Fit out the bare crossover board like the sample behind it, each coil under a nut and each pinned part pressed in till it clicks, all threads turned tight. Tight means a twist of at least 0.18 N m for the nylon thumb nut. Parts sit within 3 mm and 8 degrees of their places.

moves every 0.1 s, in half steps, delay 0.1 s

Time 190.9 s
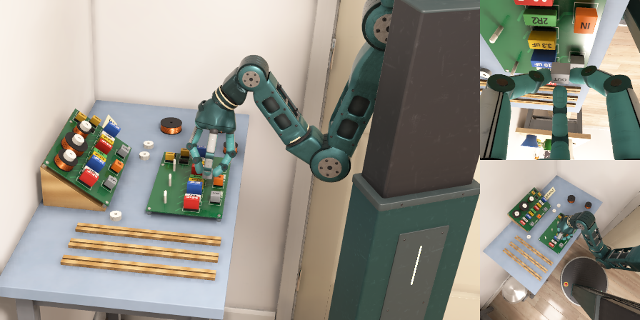C531 R500715594489592463584489447017t500481652i517510652m490506648e568705596

R527504603
R522516583
R515532558i493494497
R509536529i493494497
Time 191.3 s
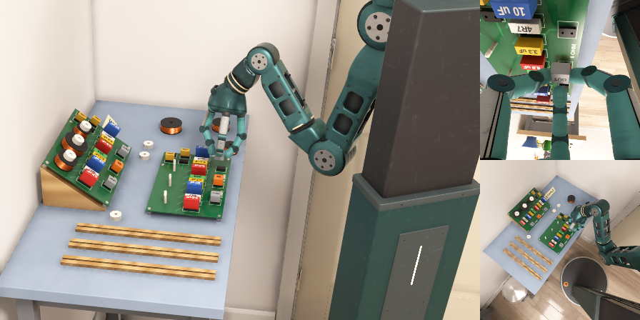C531 R506716615489592463584489447017t500481652i517510652m490506648e569705602

R504532509i493494497
R500520500i493494496
Ri493494496
Ri493494496
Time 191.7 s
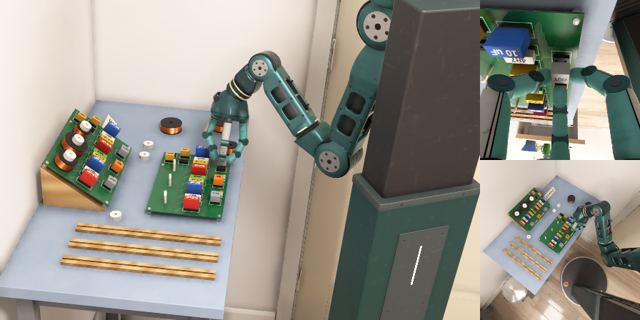C531 R507723619489592463584488447017t500481652i517510652m490506648e573705601

Ri493494496
Ri493494497
R500502500i493494497
R500506500i493494497
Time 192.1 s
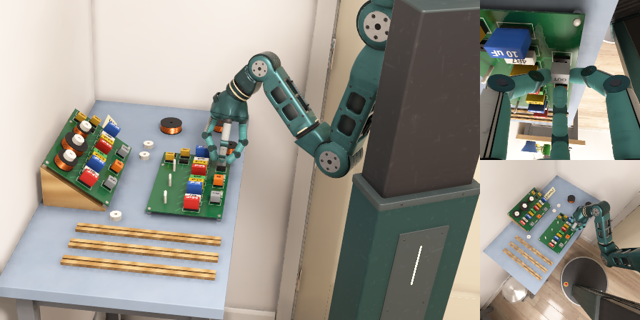C531 R507723619489592463584489447017t500481652i517510652m490506648e573705601

R502508500i493494496
R502508500i493494496
R500506500i493494496
R500504500i494494496
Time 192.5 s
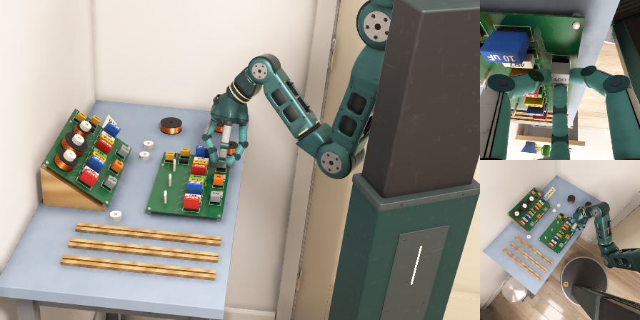C531 R507725619489592463584489447017t500481652i517510652m490506648e574705600

R500504500i494494496
Ri494494496
Ri494494497
Ri494494497
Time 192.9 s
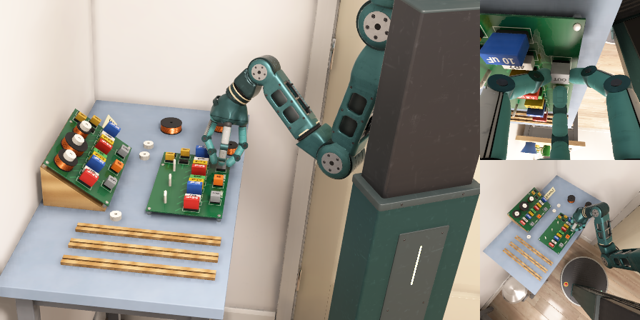C531 R507725619489592463584489447017t500480652i517510652m490506648e574705600

Rt500510496i490492495m504498498
Rt500520489i477484485m516491489
Rt500530481i465478471m527484477
R502504500t500532479i463477468m524486478
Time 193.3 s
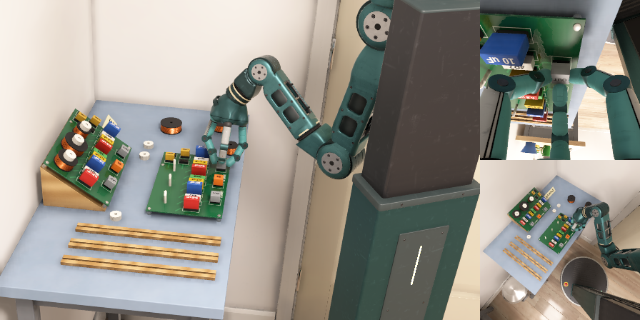C531 R507725619489592463584489447012t500482651i517510651m496502645e574705600

R502506500i463477467m522487480
R502508502i463477467
R502514502i463477467
R502522502i463477467
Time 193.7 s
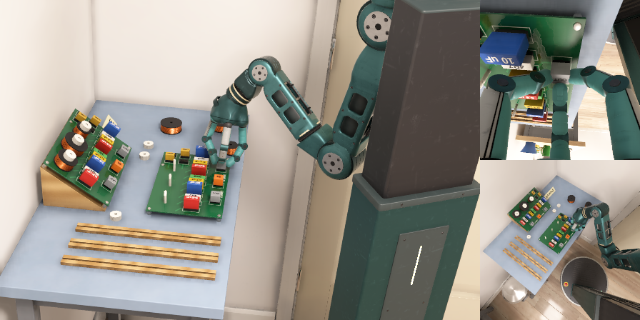C531 R507725619489592463584489447011t500482651i516509651m496502645e574705600

R502528502i463476467
R502530502m523487479
R502528502
R502518502
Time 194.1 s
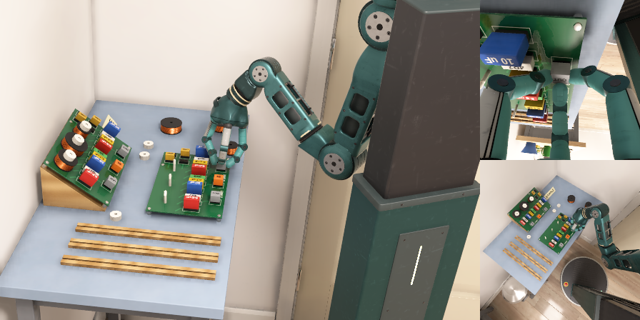C531 R507726619488592463584490447011t500482651i516509651m496502644e574705600

R502508502
R501502504
R501498504
hold
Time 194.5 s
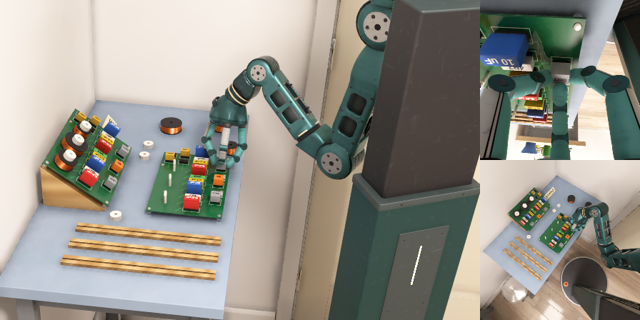C531 R507726619490592463584488447011t500482651i516509651m496502645e574706600

hold
Rt500524486i469482478m518490485
R501500504t500509496i488493494m506496495
Rt500499500i501500500m499500500
Rt500499500m499501500
R500500502t500499500i501501500m498501500
Rt500499500i502501500m497501501
R500498502t500498500i502501500
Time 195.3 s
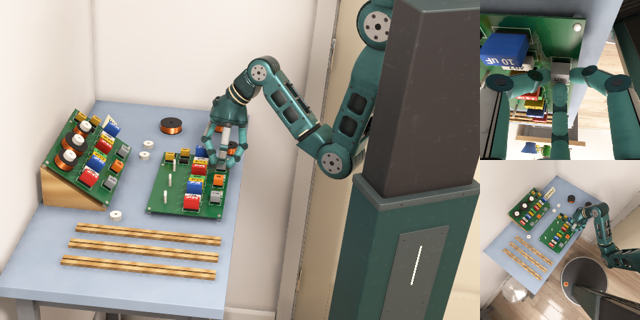C531 R507726619489592463584488447015t500479652i518511652m495503645e574705600

R500494502t500498499i502501500m498501500
R500480500
R500466502t500498500m494503502
R502452510504504499500t500492501i506503500m485508505
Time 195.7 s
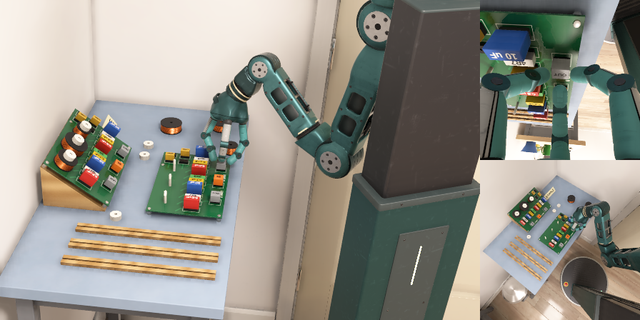C531 R507723619489592463584489447020t500477651i520512652m493504645e573705601

R504448522508508499500t500492501i507504501m483510506
R510468543515514495500t500493501m486508505
R514492565521520492500m491505503
R515504572524524489500i502501500
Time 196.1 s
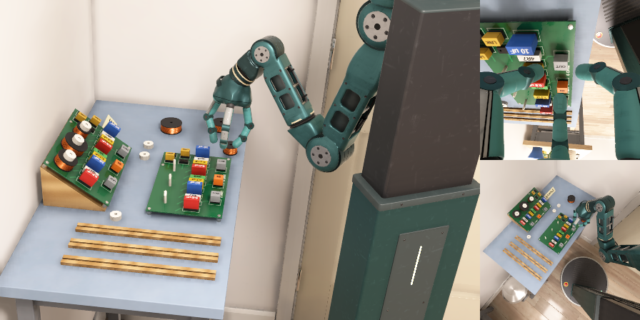C531 R508715626489595472579492440043t500469652i526515652m476514652e568704604

R514506573524524487500
R514506573524524487500m498501500
R514506573524524487500
R511514561520522488500
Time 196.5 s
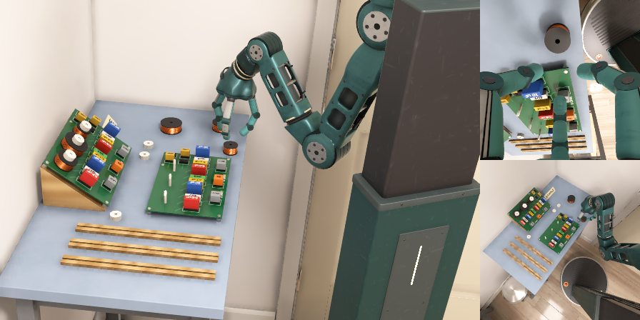C531 R512716643494599491566497425047t500468653i528516652m473516652e566703606

R510522545514516489500
R505528528509508494500
R502530512
R500520502
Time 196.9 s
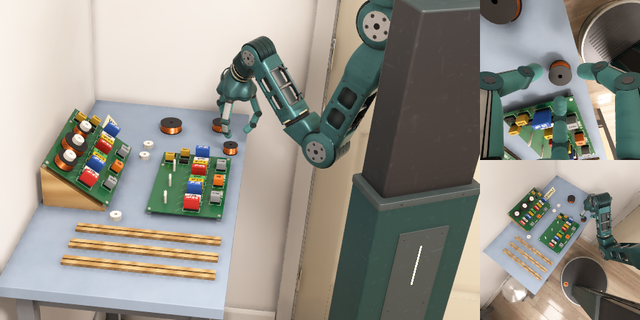C531 R514721652500600500559500419048t500468653i528516652m472516652e566703607

hold
hold
R500484498
R499470496
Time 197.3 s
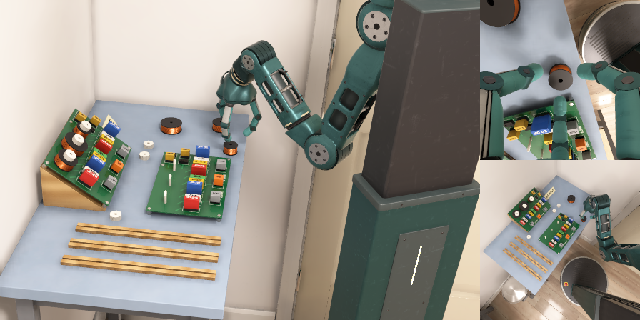C531 R514722652500600500559500419048t500468653i528516652m472516652e567704606

R495480487
R492500477
R494516481
R497524492
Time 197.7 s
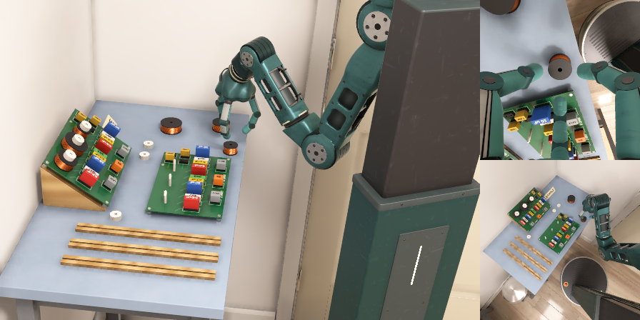C531 R513719649500600500559500419048t500468653i528516652m472516652e565703606

R498518500500502500500
hold
R500500500500500500500
hold
